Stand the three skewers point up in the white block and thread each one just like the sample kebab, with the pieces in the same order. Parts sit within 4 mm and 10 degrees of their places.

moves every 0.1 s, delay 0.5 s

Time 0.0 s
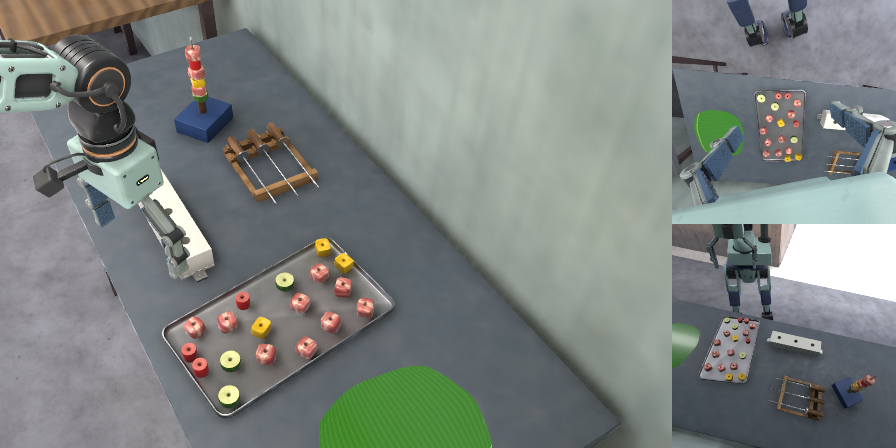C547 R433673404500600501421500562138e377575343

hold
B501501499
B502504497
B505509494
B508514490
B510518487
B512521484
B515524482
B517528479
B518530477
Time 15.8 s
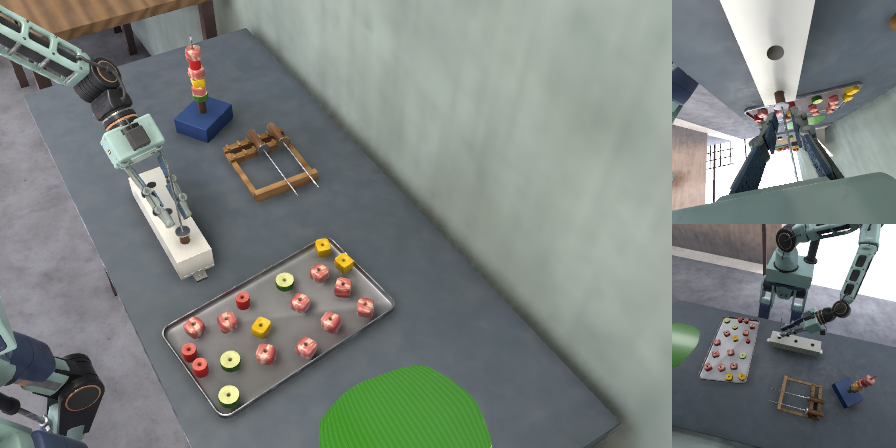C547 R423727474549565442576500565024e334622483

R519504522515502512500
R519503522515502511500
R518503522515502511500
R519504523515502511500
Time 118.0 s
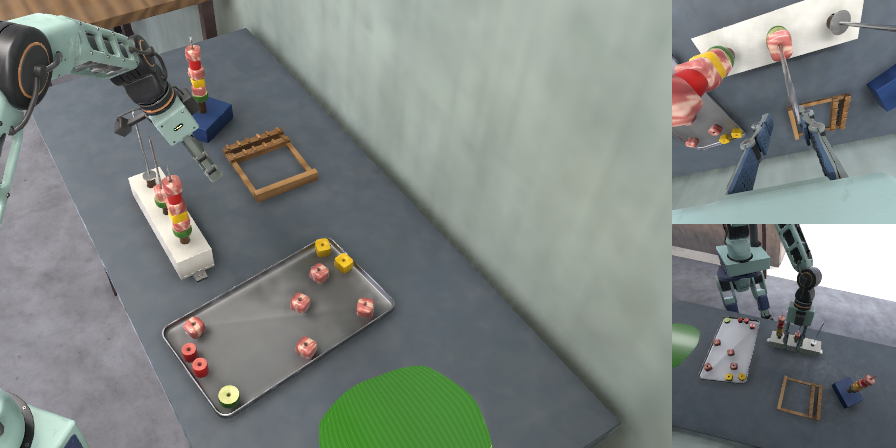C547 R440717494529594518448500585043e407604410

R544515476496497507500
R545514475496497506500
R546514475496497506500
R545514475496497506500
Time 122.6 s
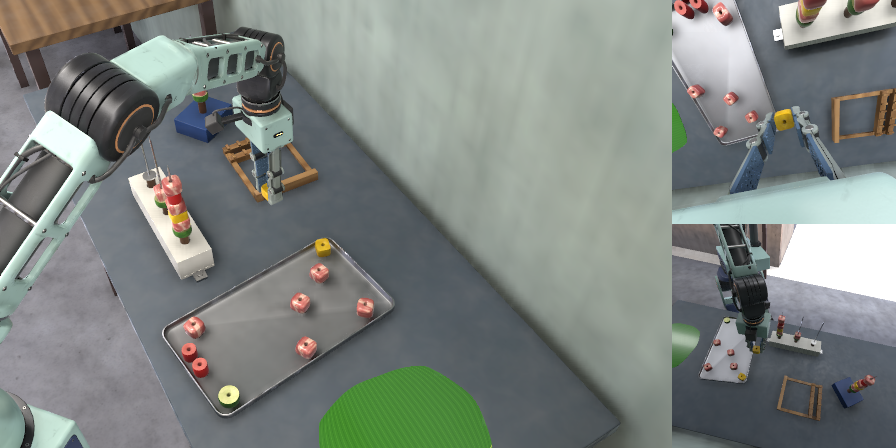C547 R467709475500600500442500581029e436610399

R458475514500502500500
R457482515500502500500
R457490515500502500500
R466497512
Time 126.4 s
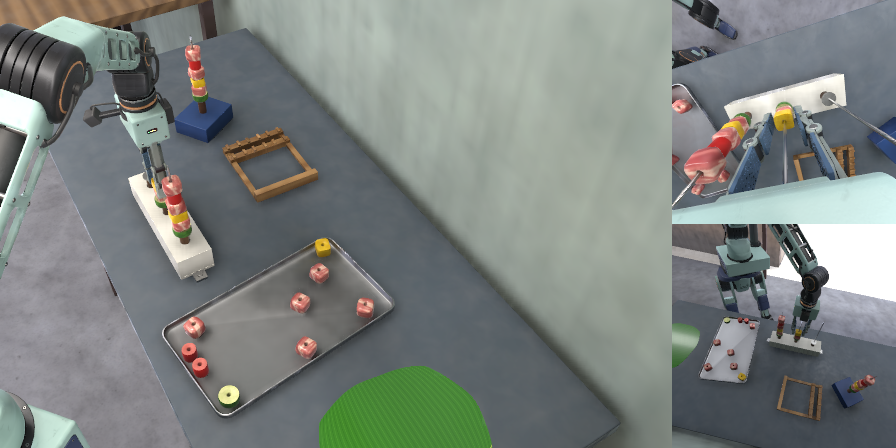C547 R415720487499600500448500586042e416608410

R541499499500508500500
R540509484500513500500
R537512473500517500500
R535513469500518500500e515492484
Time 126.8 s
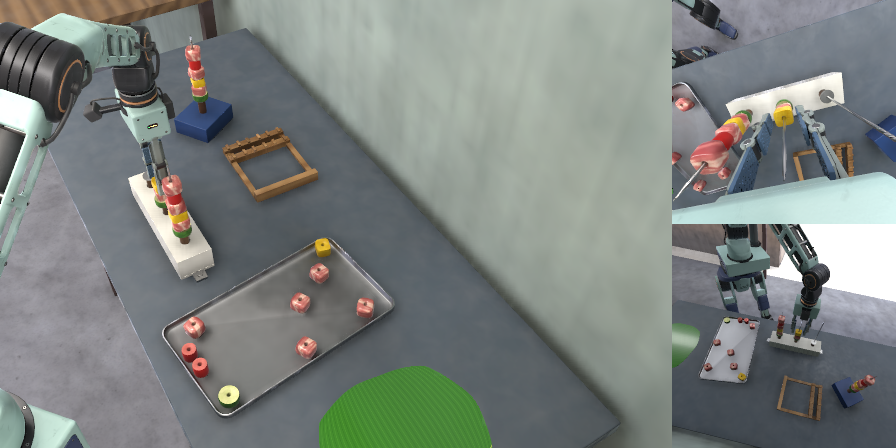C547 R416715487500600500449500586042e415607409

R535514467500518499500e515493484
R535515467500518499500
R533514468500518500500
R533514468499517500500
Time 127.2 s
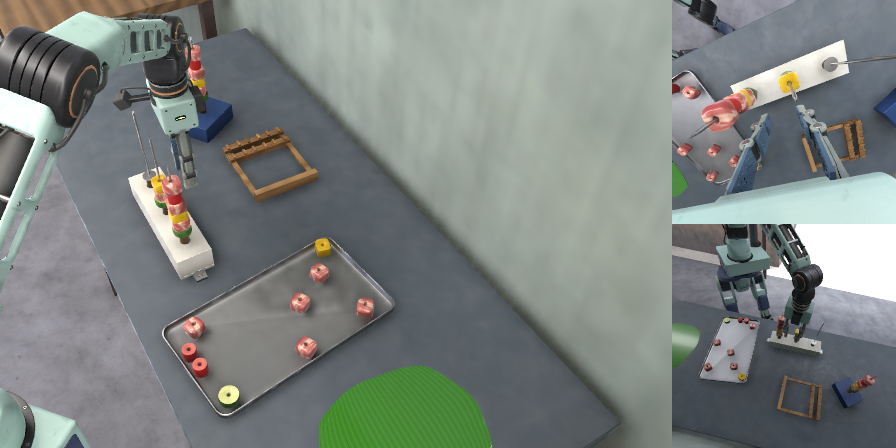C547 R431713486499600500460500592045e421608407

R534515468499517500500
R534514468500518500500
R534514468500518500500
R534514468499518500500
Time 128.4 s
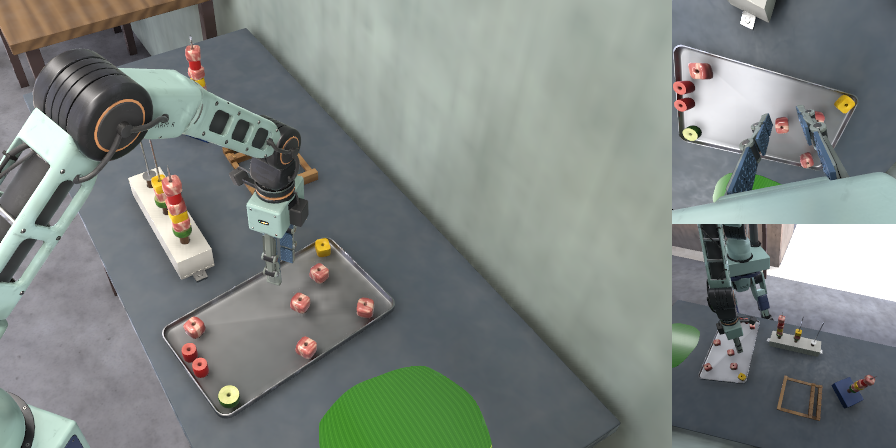C547 R477732445500600500540500592045e438606392

hold
R499499500
hold
hold
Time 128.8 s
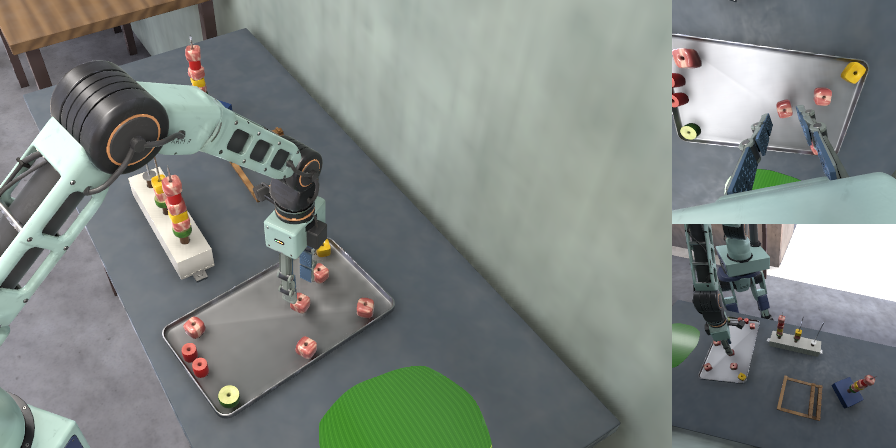C547 R484735439500600500550500587045e442607389

hold
R500511500
R501521500499499499500
R501525500
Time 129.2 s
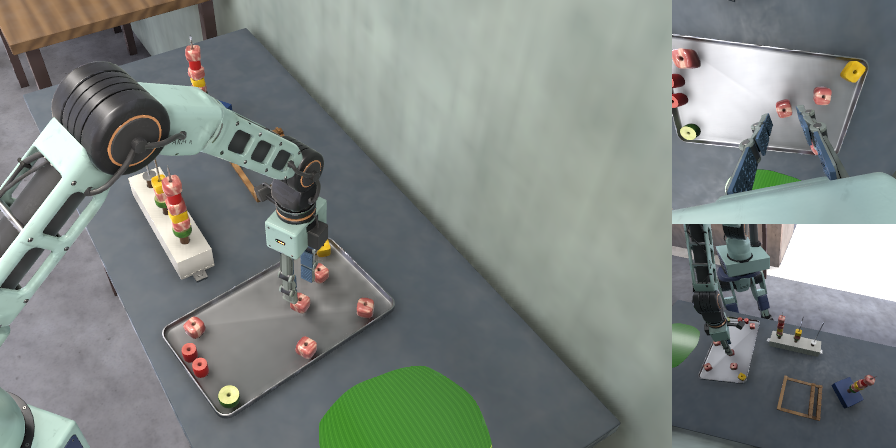C547 R484735439500600500551500586045e442607389

R500522500
R500517499
R500511500
R500506500
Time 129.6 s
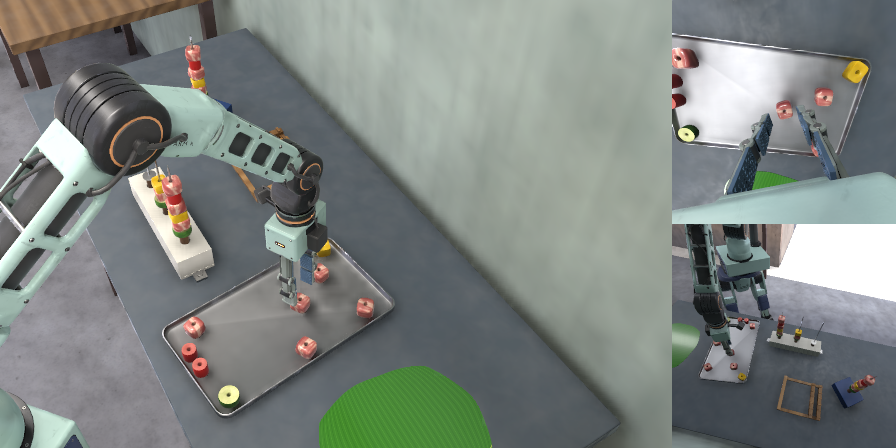C547 R484738439500600500550500586045e443608390

hold
hold
R500499500500500500479
hold
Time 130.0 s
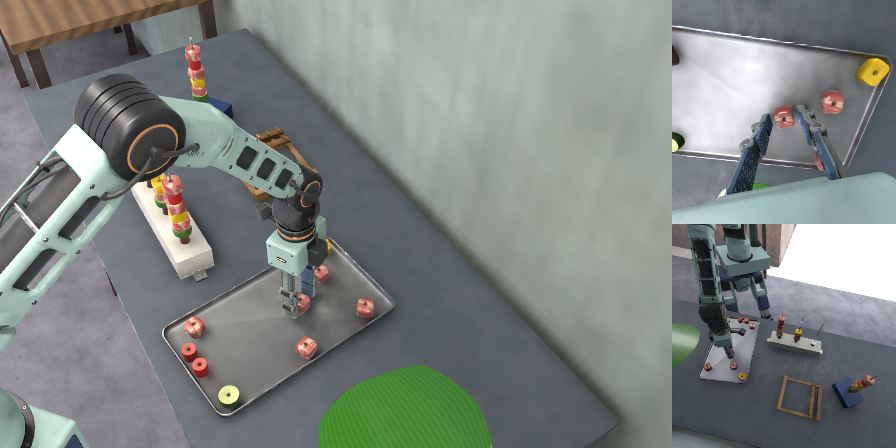C547 R484747439500600499550500587045e445614393

hold
hold
hold
hold
R500498500500500500495
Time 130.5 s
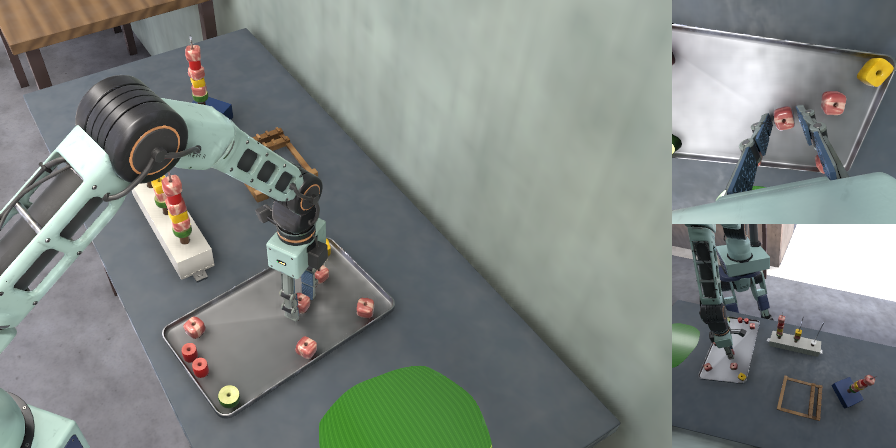C547 R484748439500600499550500587045e445614394

R500483501500496500500
R497468503500491500500
R488461510500487501500
R478461518500485501500
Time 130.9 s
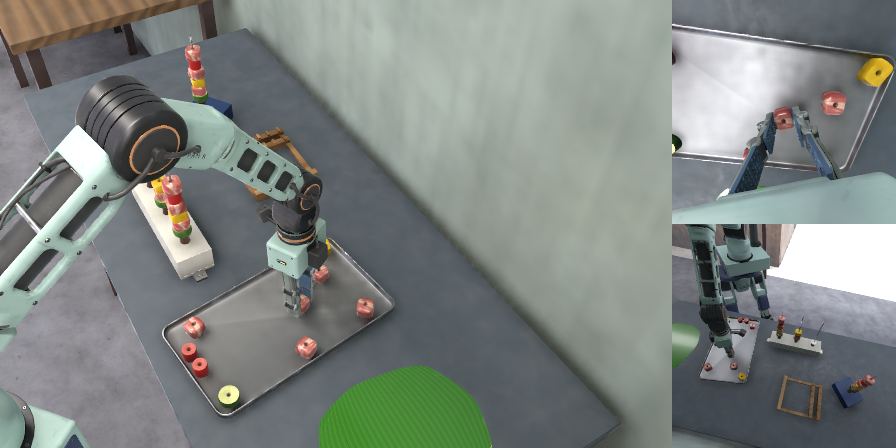C547 R484748439500600499550500587029e445614394

R471463525499485501500
R468465527499485500500
R468467527500485500500e483487500
R466467528500485501500e485489499
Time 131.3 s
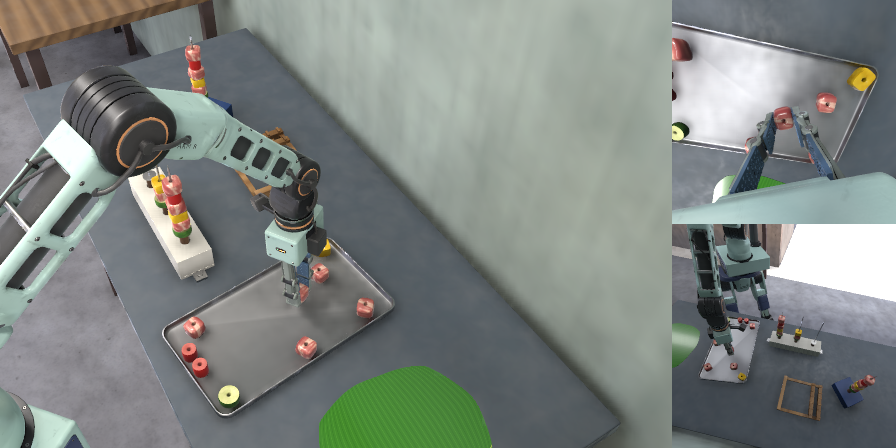C547 R483738440501600500542500591028e443610392

R467467528500485501500
R468467528500485501500
R467467528500485501500
R467468527500486500500
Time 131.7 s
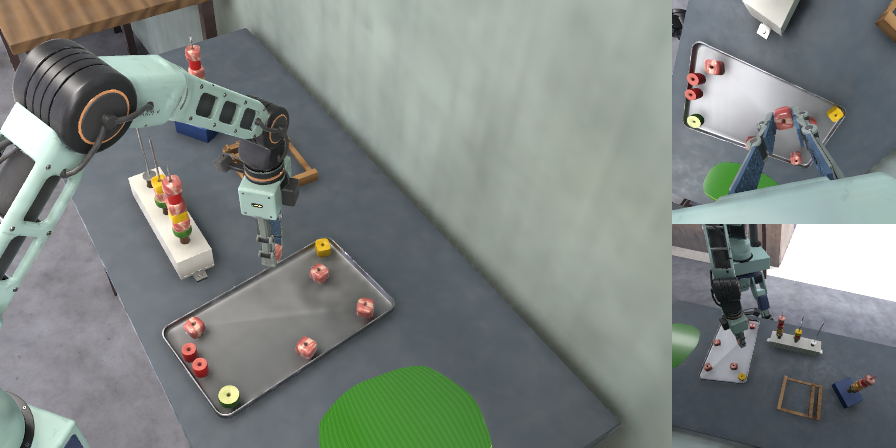C547 R470722450501600499520500598028e434601391

R466467528500485500500
R466466528500485500500
R467468528500485501500
R467471529500485501500
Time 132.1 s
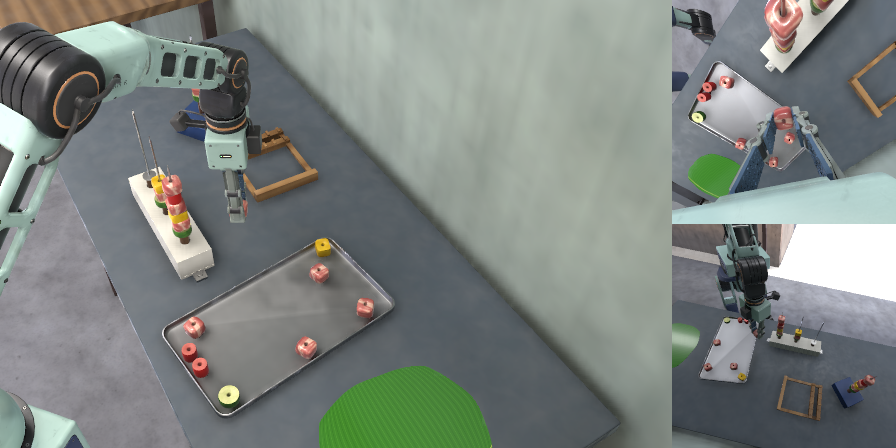C547 R455707462500600500497500600028e427597391

R464479531500485500500
R463488531500485500500
R469496525500489500500e494512517
R481501516500493500500
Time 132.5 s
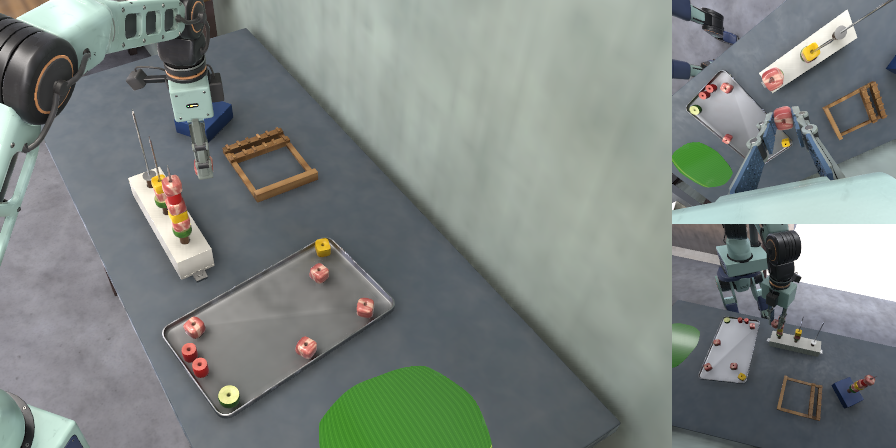C547 R440693474501600500474501597028e420595394

R490502508
R495501504501498501500
R498500502
hold
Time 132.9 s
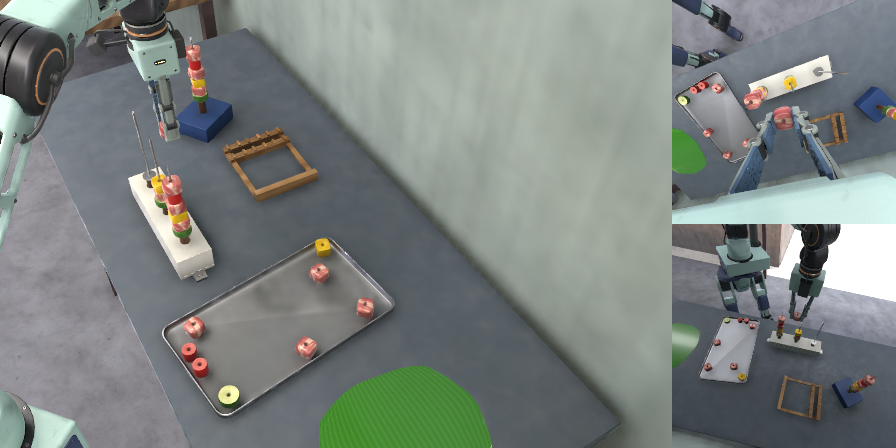C547 R424684487501600499453501588028e415599401

hold
hold
hold
R494501495
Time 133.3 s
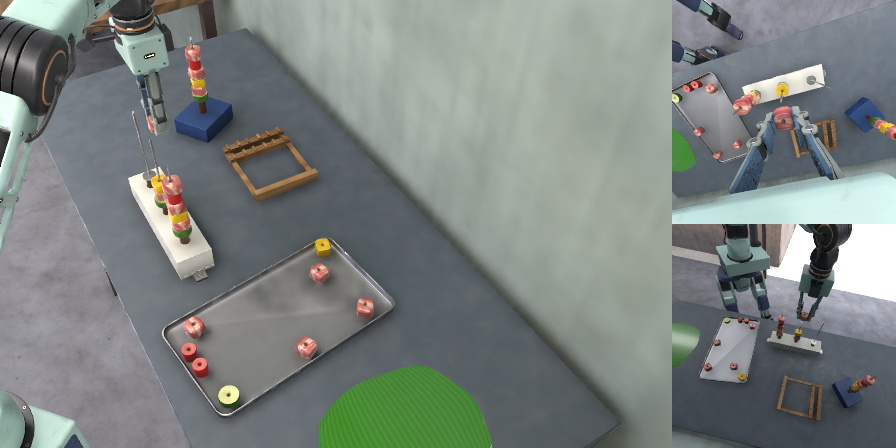C547 R420685490500600500448500586028e414601404

R488502492
R489504493
R494507496
R498510499
R499511500
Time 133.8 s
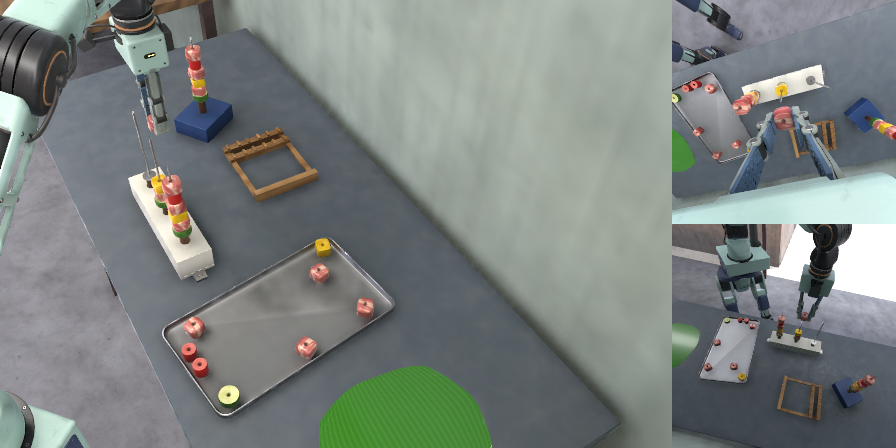C547 R420685490500600500448500586028e414601404

R500517500
R500525499
R500534500
R500540500
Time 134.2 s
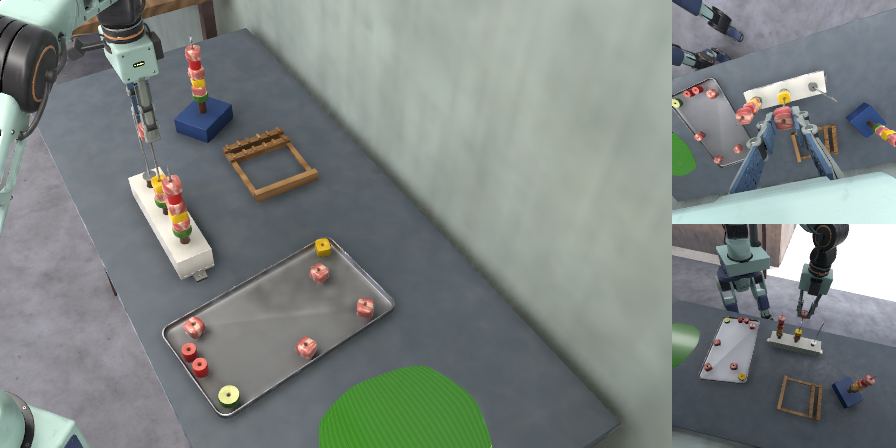C547 R416687487500600500448500586028e413599402

R500539500
R500533499
R500522499
R500514500
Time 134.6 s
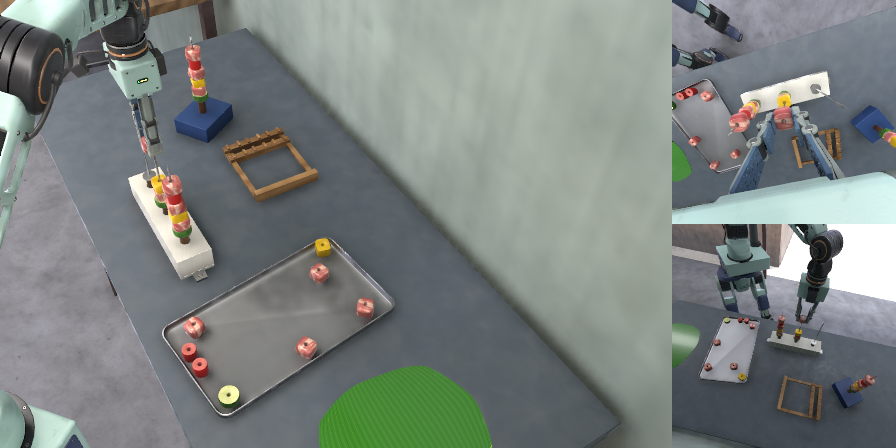C547 R416696487500600500448500586028e414601404

R500506500
hold
hold
R500501499499500500513
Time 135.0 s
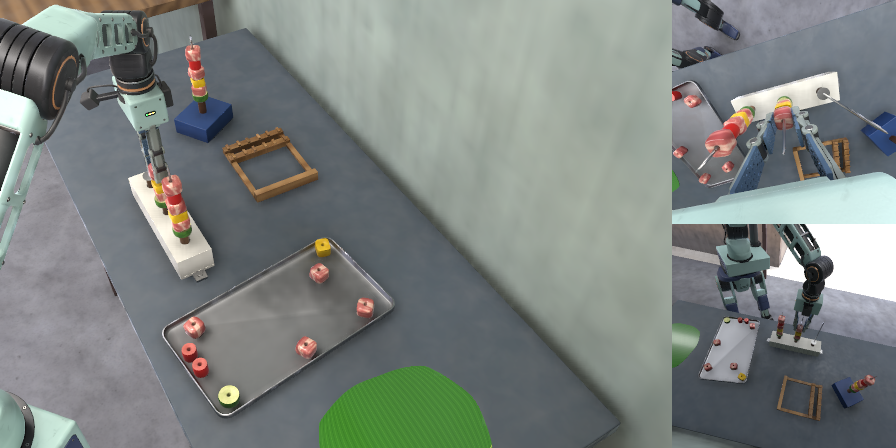C547 R416712487500600499448500586028e415606408

hold
hold
hold
R500497500
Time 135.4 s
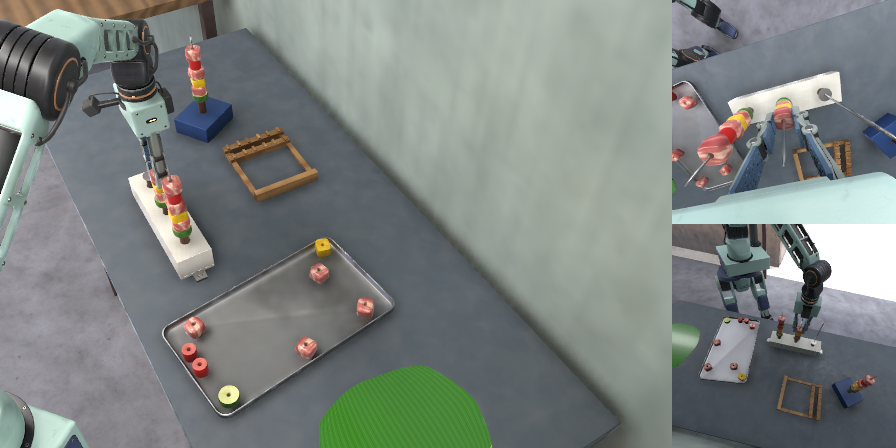C547 R416714487500600500448500586028e415607409

R498485500
R494472497e498487489
R479476488e492481485
R465487478500501500495e485477483
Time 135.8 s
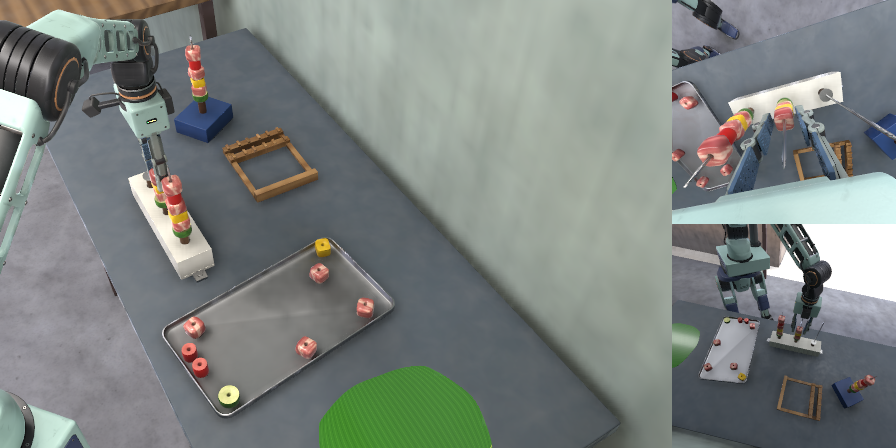C547 R416715487500600499448501586042e415607409

R464497470500503500500e484476480
R475502463500505500500e488477477
R496507460500510500500e495481477
R512512459499516500500
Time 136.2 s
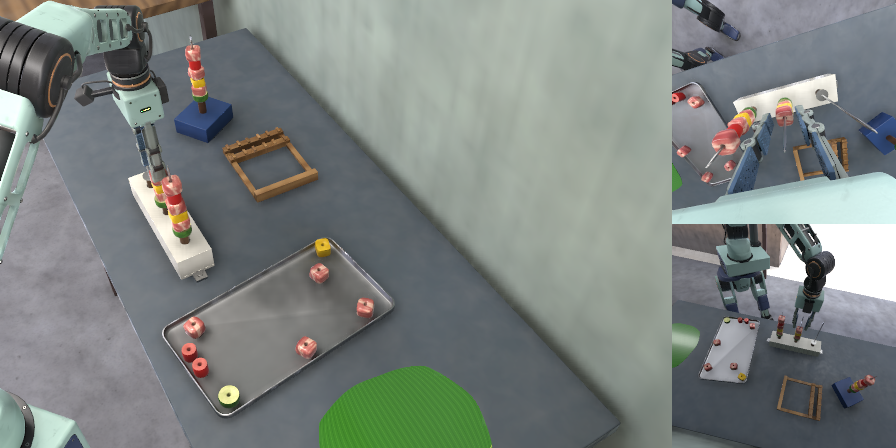C547 R414707486500600500448500586042e414604407

R522515458499518501500
R526516458499517501500
R527516458499517500500
R526516458500517500500
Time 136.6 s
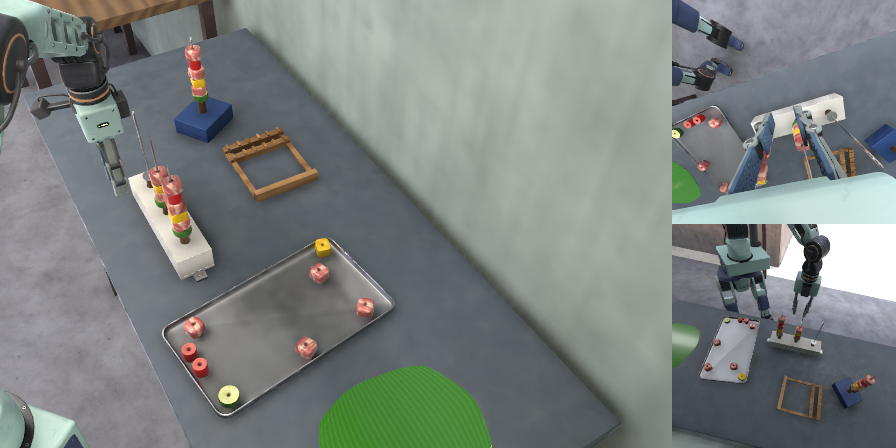C547 R401706471501600500454500589037e408594398

R527516458500517500500
R527516458499517500500
R526516458499517499500
R526516457499517499500
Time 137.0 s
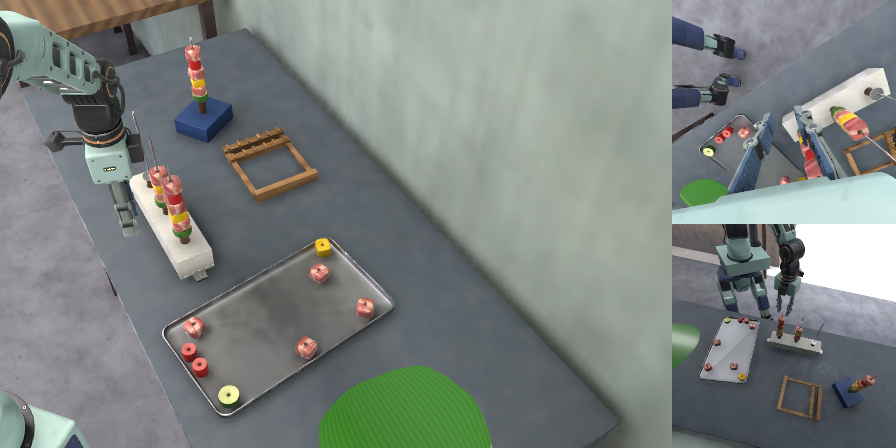C547 R411713453500600500478500598037e409587388

R527516457500517500500
R527516458500517500500
R526516459499517499500
R524515461499516499500
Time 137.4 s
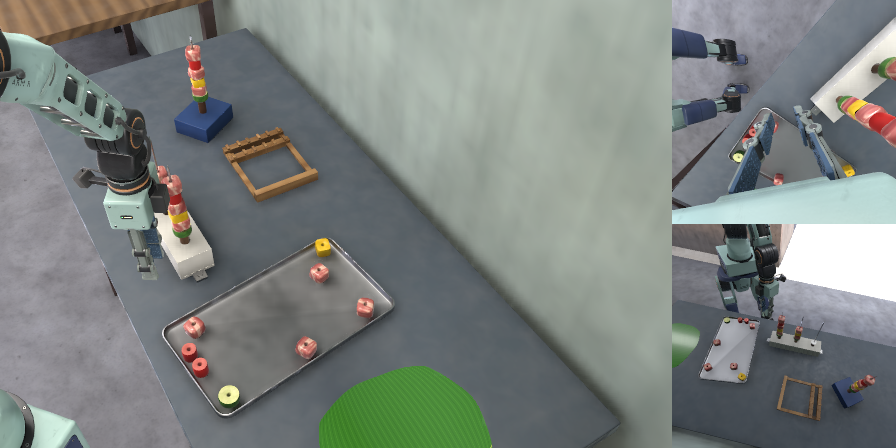C547 R423720435500600500504500600037e411584381

R518512470500512500500
R513508478500508500500
R507504489499504499500
R503501496
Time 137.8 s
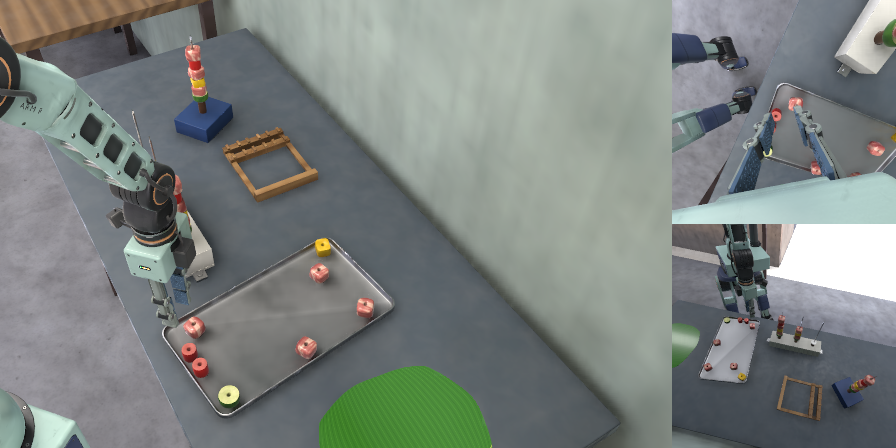C547 R435728416500600500531500595037e414583377

hold
R500500500500500500500
hold
hold
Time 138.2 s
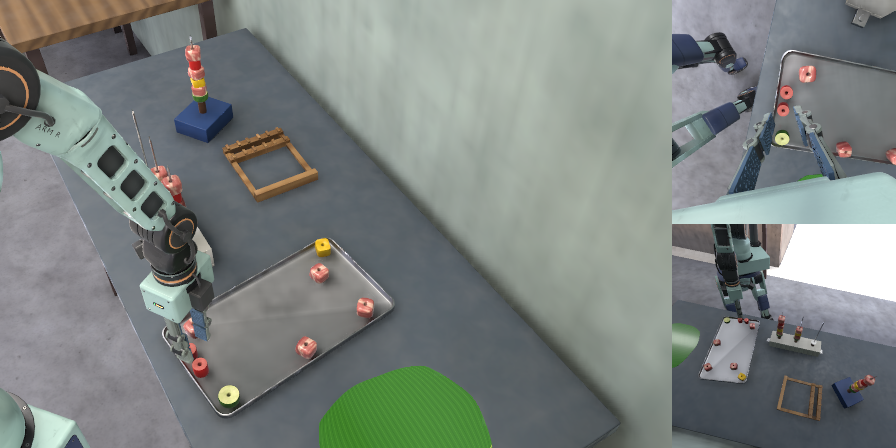C547 R442732404500600500546500589037e420584374

R500511500e510507505
R500522500
R500525500
R500522500
R500518499
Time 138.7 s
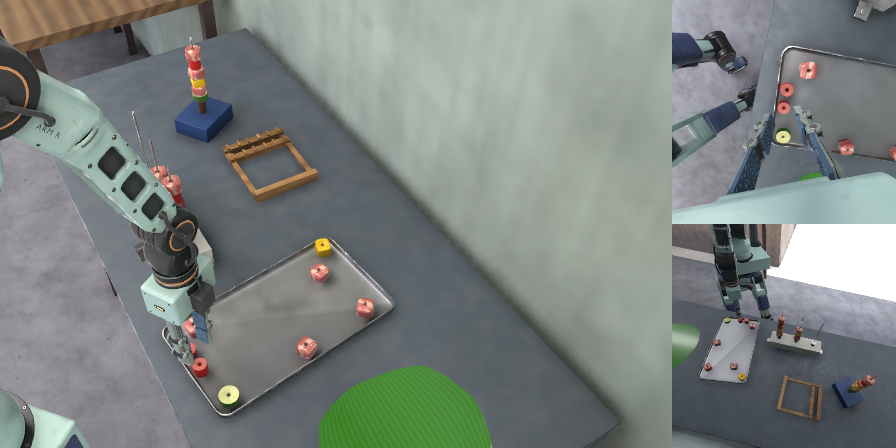C547 R443733404500600500546500589037e420584374

R500512499
R500506500
hold
hold
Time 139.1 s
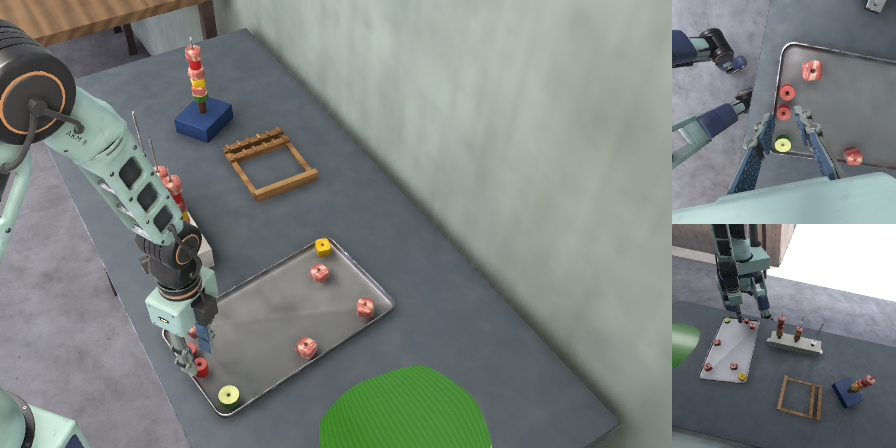C547 R443741404500600500546500589037e425589379

R500500500500500500484
hold
hold
hold
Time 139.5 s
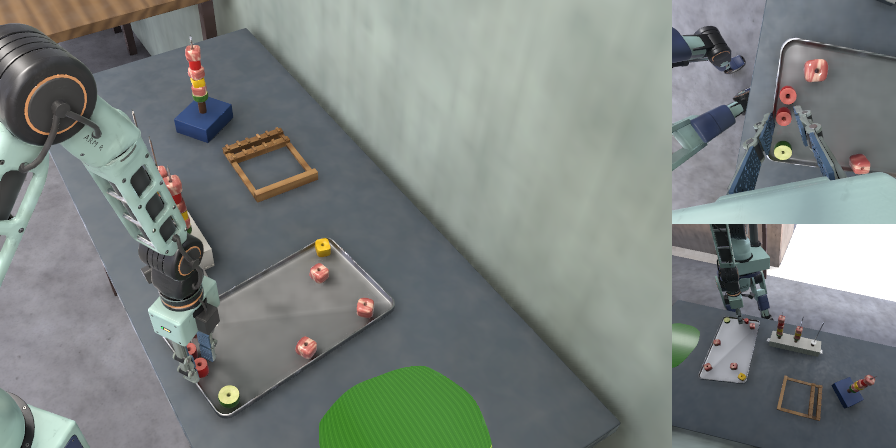C547 R443746404500600500546500589037e428593383

R500497500
R500483500500496500496
R499466501500492500500
R499454505500489501500
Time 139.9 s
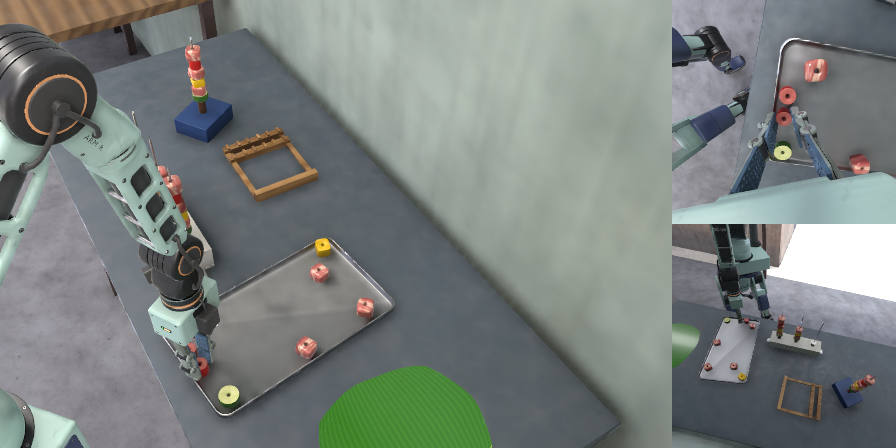C547 R443746404500600500546500589025e428593384

R498450510500488501500
R496449518500487501500
R493453525500486501500
R492457534500486501500
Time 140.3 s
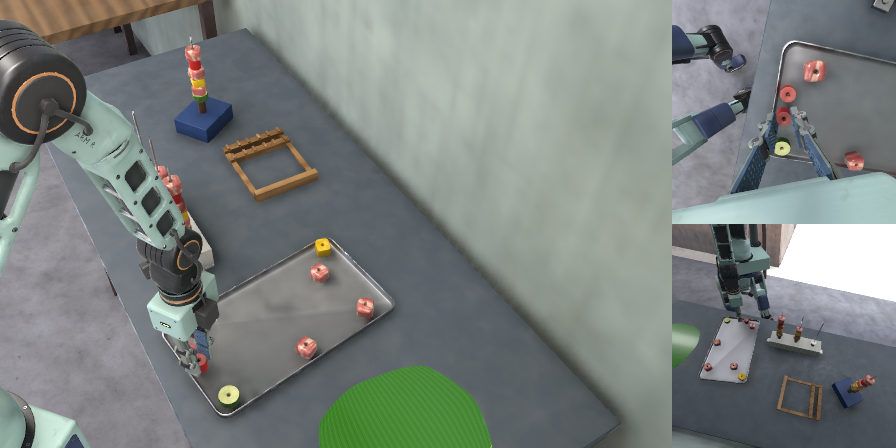C547 R443741404500600500543500591024e426591381

R491462540500486501500
R490466544500486500500
R489469545500487500500
R488471545500488501500
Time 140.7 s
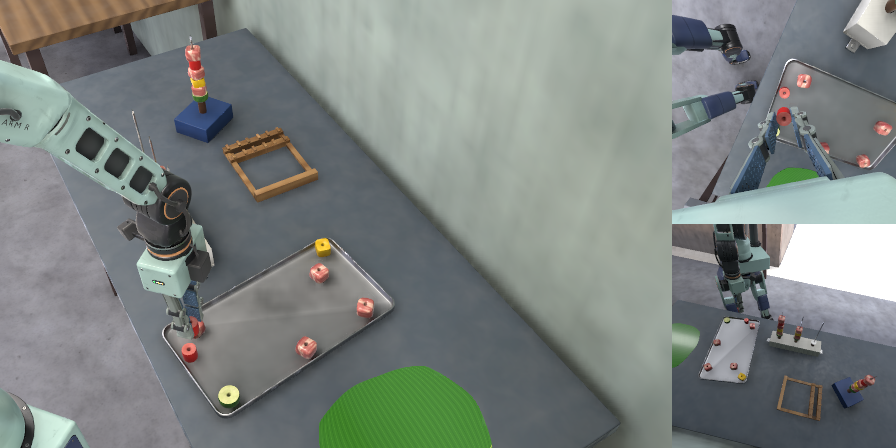C547 R441719409500600500525500597024e414580367

R488471546500488501500
R489471546500487500500e508506515
R488471547501487500500
R488475547501487500500
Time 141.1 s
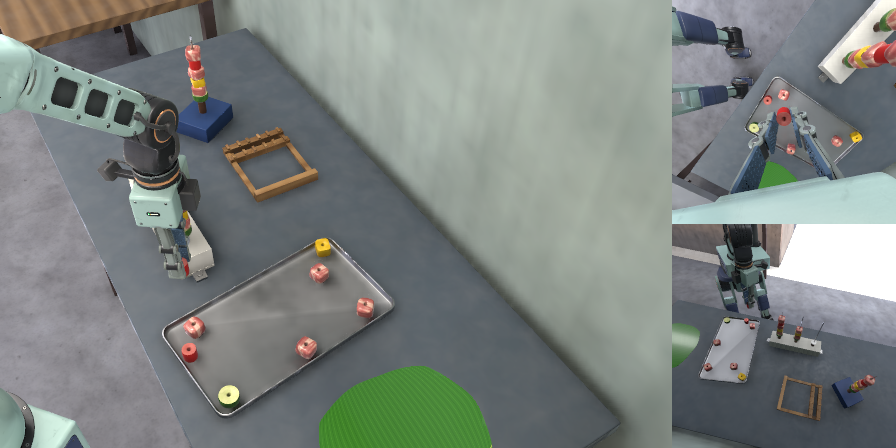C547 R437703427500600500504500600024e408578365

R488481548500487500500
R487486552500487500500
R487493553501487500500
R487499552501487500500
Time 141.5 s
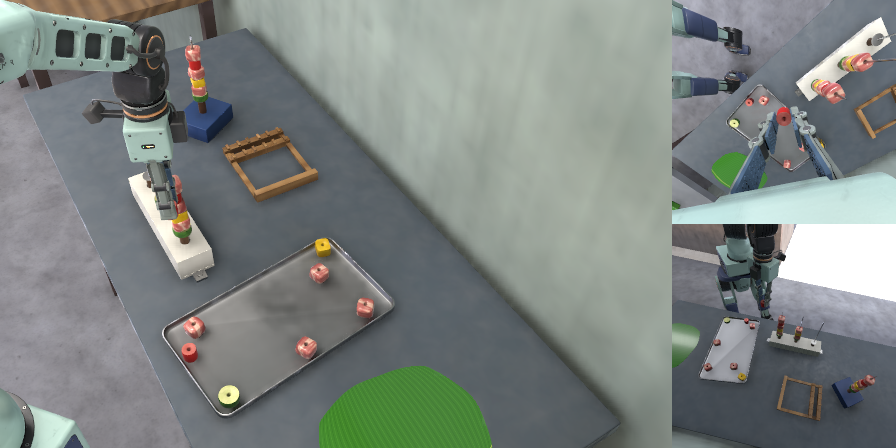C547 R431689446500600499485501599024e409580371

R487503550501488500500
R490505539501491500500
R493505526501494500500
R497503513501496500500
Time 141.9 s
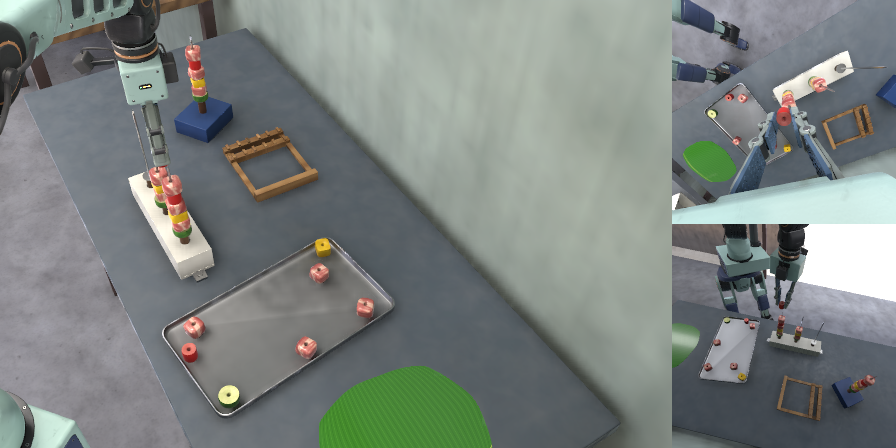C547 R425681468500600499465501594024e413586384

R499501506
R499500502
hold
hold
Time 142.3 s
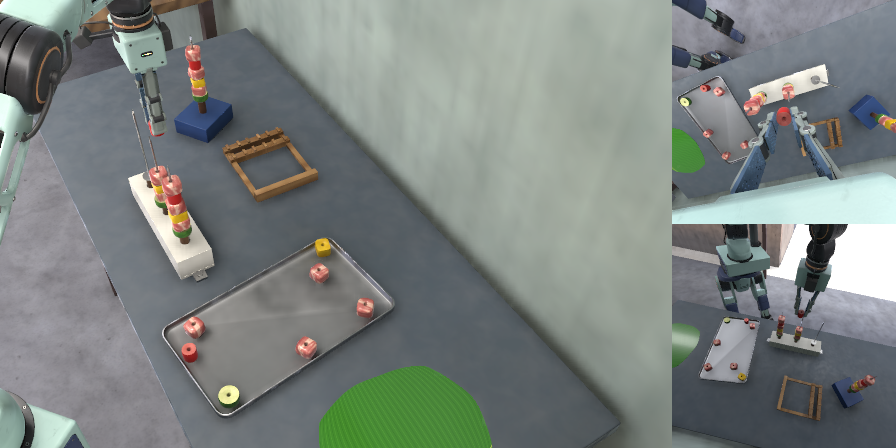C547 R420682487500600499451501587024e415598401

hold
hold
R494501496
R488503493501500500500
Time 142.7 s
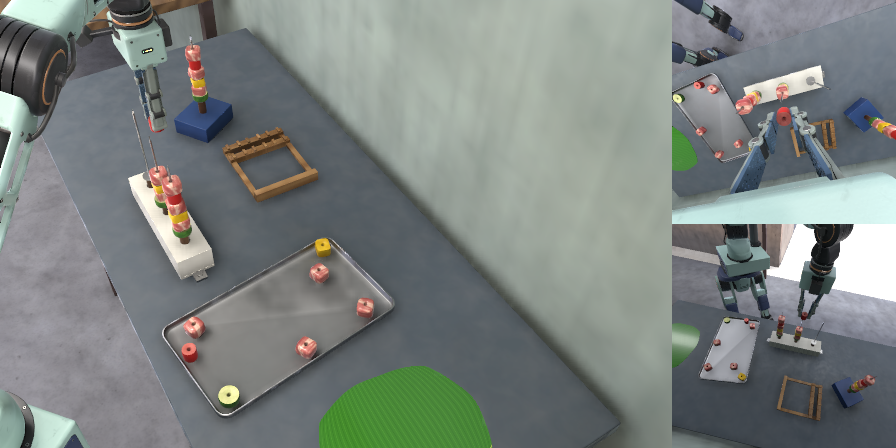C547 R419682490500600499449500586024e414601404

R489506494
R495509497
R500511499e504503501
R500513500e505504502
R500522500e504506504
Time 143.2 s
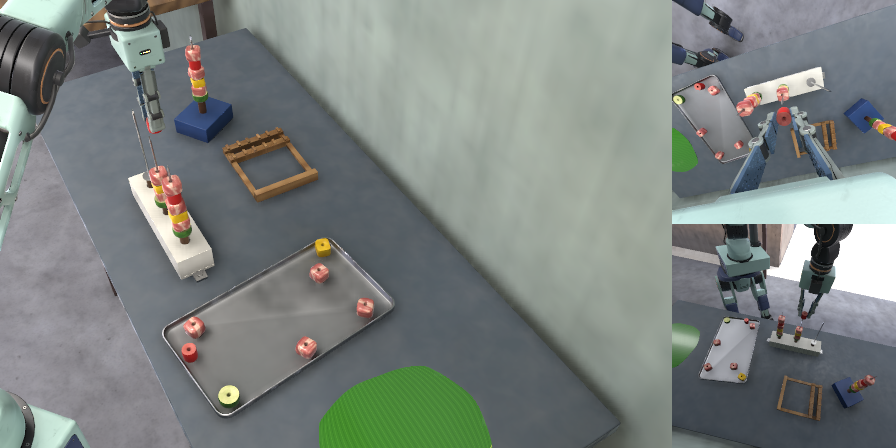C547 R418683489500600500449500586024e414600403

R500532500e504508507
R500536500e504509508
R500535500e504509508
R499525500
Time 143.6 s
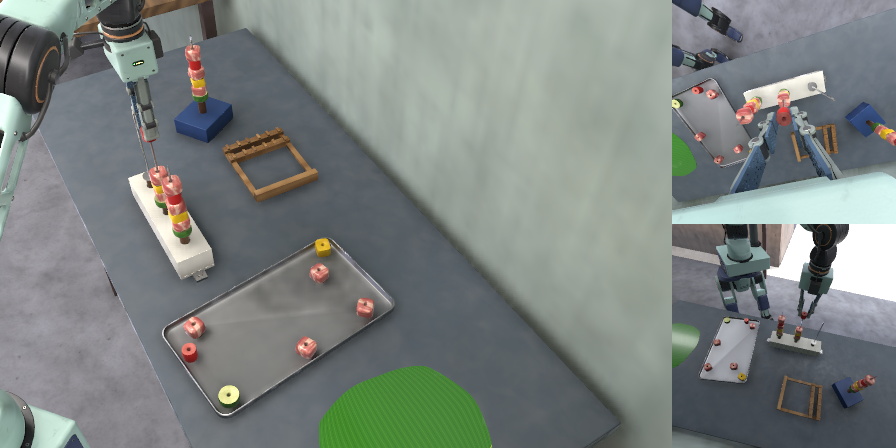C547 R416687487500600500449500586024e414599402

R500514500
R500506499
hold
hold
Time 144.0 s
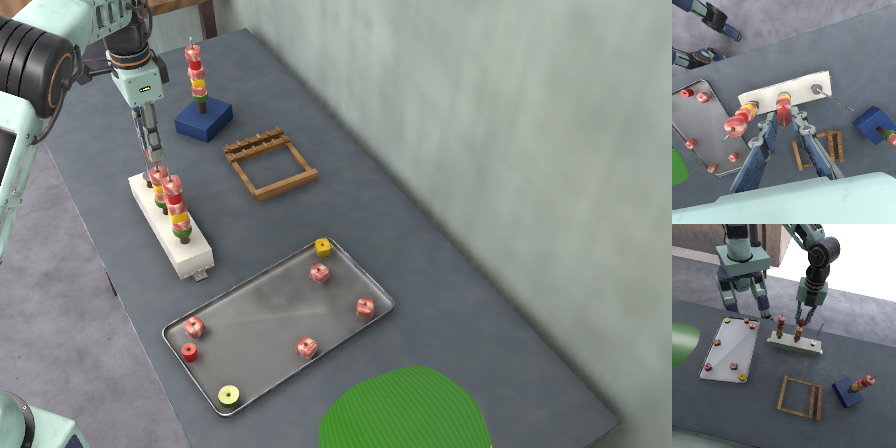C547 R416701487500600500449500586024e415602405

R500501500500500500513
hold
hold
hold
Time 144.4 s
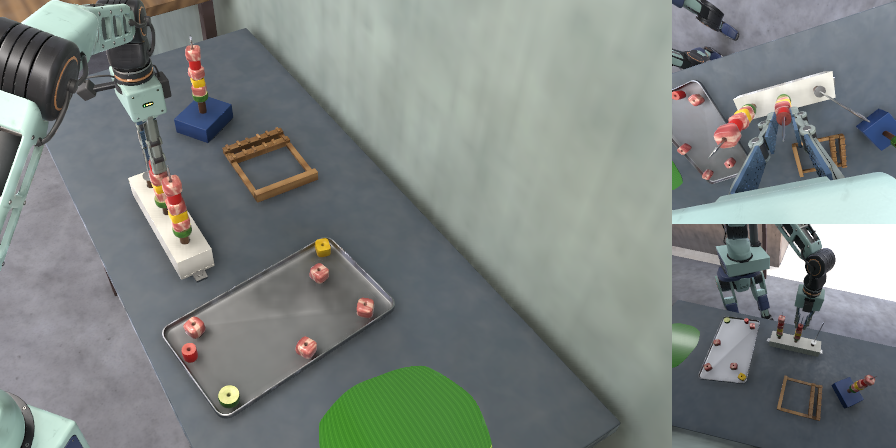C547 R416706487500600501449499586024e416604406

R501497501
R503484502
R508472503500500500505
R523477504500502500500
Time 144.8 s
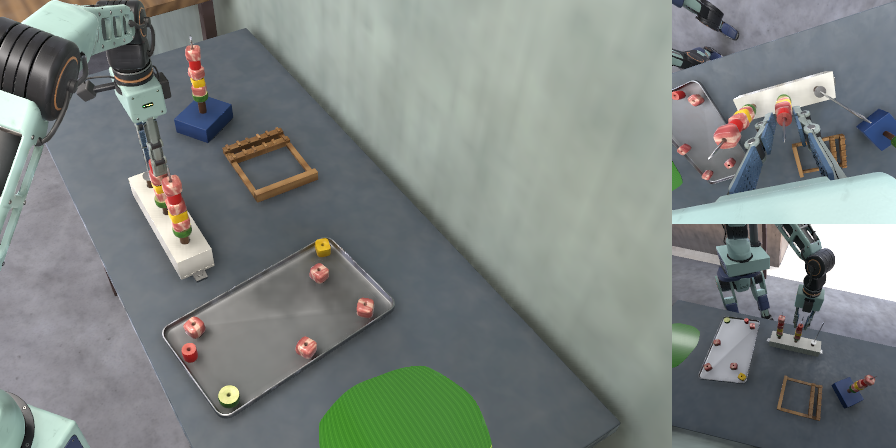C547 R416706487500600501449499586037e416604406

R537493502500506500500
R542508487499511500500
R536516470499514500500
R532519461500516500500
